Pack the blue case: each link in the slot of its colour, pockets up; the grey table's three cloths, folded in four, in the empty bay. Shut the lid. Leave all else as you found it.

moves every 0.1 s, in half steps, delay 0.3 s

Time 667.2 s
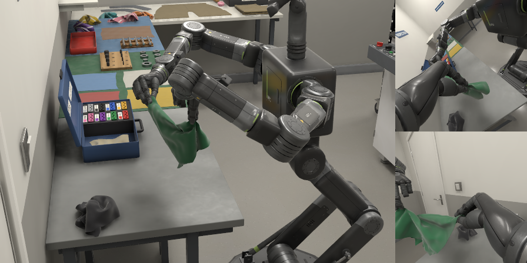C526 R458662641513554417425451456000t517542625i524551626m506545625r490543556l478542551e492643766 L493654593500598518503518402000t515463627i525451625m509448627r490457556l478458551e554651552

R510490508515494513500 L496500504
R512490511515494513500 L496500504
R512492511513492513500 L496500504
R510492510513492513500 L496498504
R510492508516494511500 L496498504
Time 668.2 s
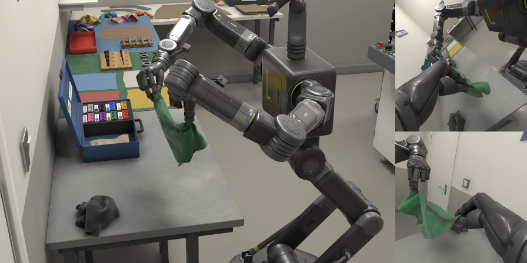C526 R463659645509575435442451435000t516542625i524552626m505544624r490543556l478542551e501618762 L490655593500598518503518402000t515463627i525451625m509448628r490457556l478458551e552651553

R512492511513494513500 L496500504
R512494511514492511500
R509494512516492511500 L498498504
R509492512515494513500
R511492513513494513500 L500498502
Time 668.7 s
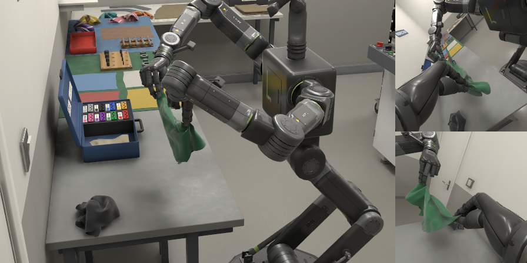C526 R465658648503583445451453426000t516543625i524552626m505544624r490543556l478542551e506609760 L489656594500598518503518402000t515463627i525451625m509448628r490457556l478458551e551651554

R514492511513494513500
R512492511516492511500 L500498504
R511494513516492511500 L500498504
R511494513513494513500
R511494513513494513500 L500498504
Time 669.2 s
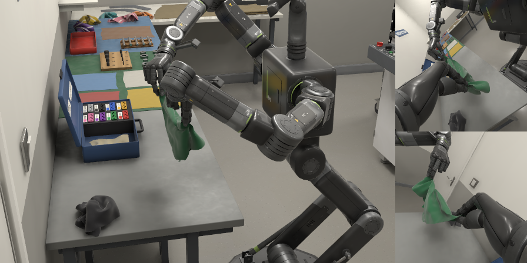C526 R467657651497590456461458418000t516543624i524552626m505544624r490543556l478542551e512601757 L488656594500598518503518402000t515463627i525451625m509448628r490457556l478458551e550651554

R510494510512494511500 L500498504
R508494508510496506500
R506496506506498504500 L500498502
hold
hold
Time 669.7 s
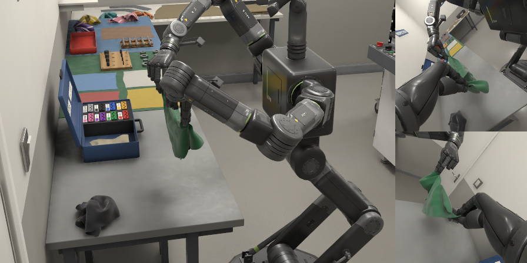C526 R469657653490594466469465412000t516543624i524552626m505544624r490543556l478542551e518595754 L488656594500598518503518402000t515463627i525451625m509448628r490457556l478458551e550651555

hold
hold
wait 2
B495500500
B484500500
B471500500
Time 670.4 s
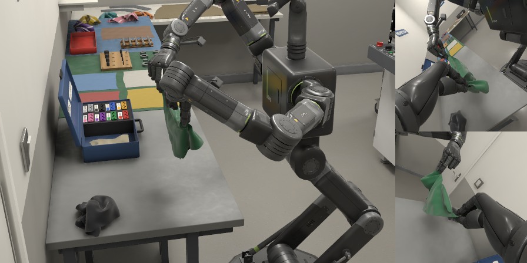C526 R469657654489594468470466411000t516543624i524552626m505544624r490543556l478542551e519594753 L487656594500598518503518402000t515463627i525451625m509448628r490457556l478458551e549651555

B458500500
B449500500
B443500500
B442500499
B445500499
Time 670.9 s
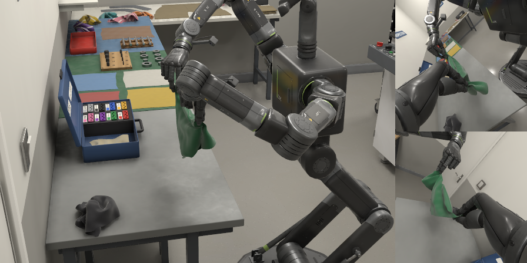C526 R483657656490594468470466411000t516543624i524552626m505544624r490543556l478542551e531594756 L501656597500598518503518402000t515463627i525451625m509448628r490457556l478458551e561651556

B451500500
B461500500
B473500500
B486500500
hold
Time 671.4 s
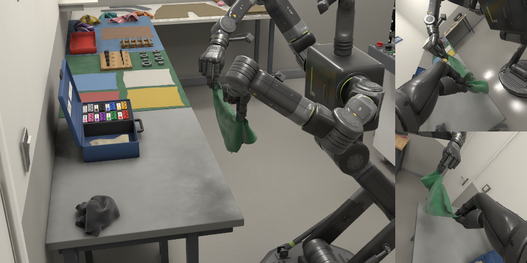C526 R513656663489594468470466411000t516543624i524552626m505544624r490543556l478542551e560594761 L531656603500598518502518402000t515463627i525451625m509448628r490457556l478458551e590651563

hold
hold
hold
hold
hold
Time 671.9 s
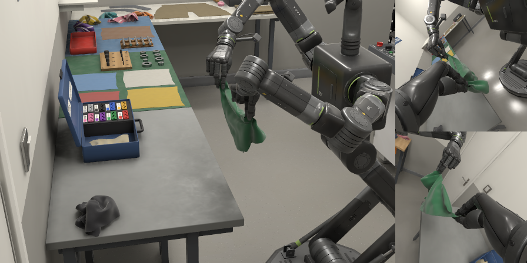C526 R516657663490594468470466411000t516543624i524552626m505544624r490543556l478542551e567594763 L534657604500598518503518402000t515463627i525451625m509448628r490457556l478458551e597651565

hold
hold
hold
hold
hold
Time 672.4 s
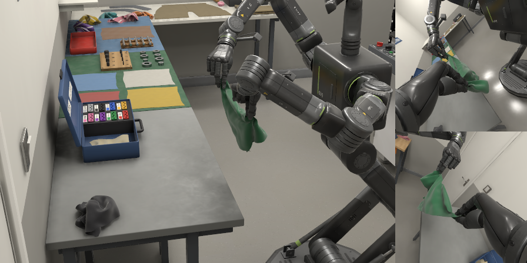C526 R517656664489594468470466411000t516543624i524552626m505544624r490543556l478542551e567594763 L535656604500598518503518402000t515463627i525451625m509448628r490457556l478458551e597651564

R504506504 L504504504
R504518504 L502516502
R504536502 L500530502500498500500
R504550502 L500540502
R506558504 L500546504
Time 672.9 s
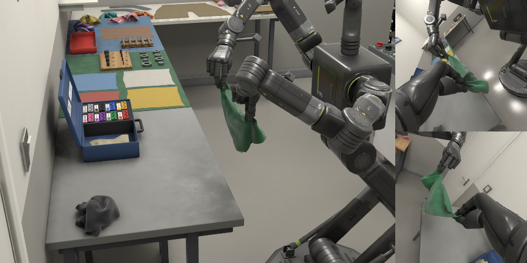C526 R517658664489594468470466411000t516543624i524552626m505544624r490543556l478542551e567594763 L535657604500598518503518402000t515463627i525451625m509448628r490457556l478458551e597652564

R506558504 L502548504498498500500
R506558504 L502548504
R506558504 L502550502500498502500
R506558504 L500550502500498502500
R506558502 L500550502e516516493
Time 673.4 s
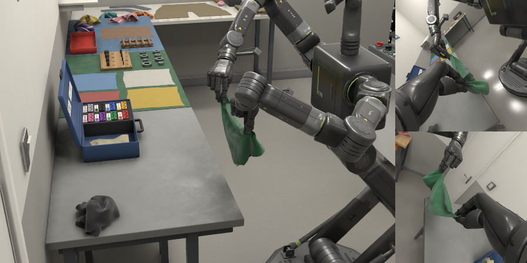C526 R518671664490594468470466411000t516543624i524552626m505544624r490543556l478542551e561600764 L535669604500598517504517402000t515463627i525451625m509448628r490457556l478458551e600657563

R506560502 L500550502500498500500e518514493
R506560504 L500550504500496500500
R506558504 L500548504
R506554504 L500544504
R504540504 L502532502
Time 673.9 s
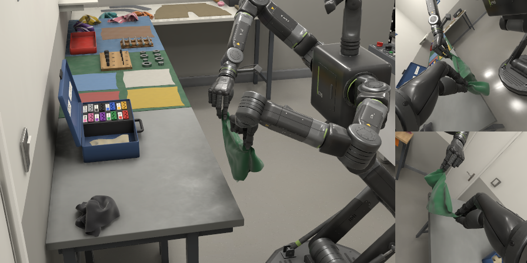C526 R519687664490594468470466411000t516543624i524552626m505544624r490543556l478542551e552609765 L534682604499598518506518402000t515463627i525451625m509448628r490457556l478458551e604662561

R504524502 L502520502500498502500
R504510502 L502508502
hold
hold
hold
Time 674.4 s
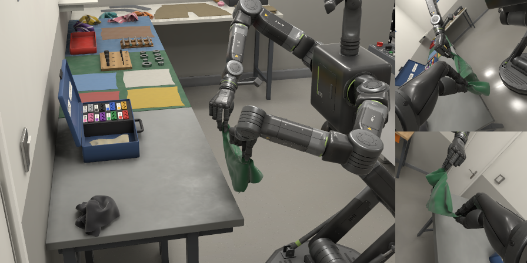C526 R519697664490594467470466411000t516543624i524552626m505544624r490543556l478542551e546618765 L534691604498598517507517402000t515463627i525451625m509448628r490457556l478458551e606666560

hold
hold
R500498504
hold
hold
